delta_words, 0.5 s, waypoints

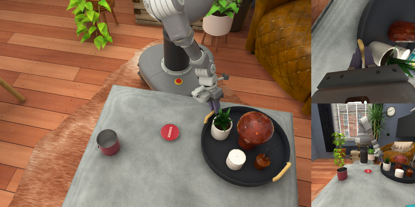R 226 1018 663, 28 91 -32, 60 -42 -68, 14. Camera 1087, -4 82 57, 100 5 0

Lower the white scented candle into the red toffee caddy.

R right 6 away 10 cw 3 close 14
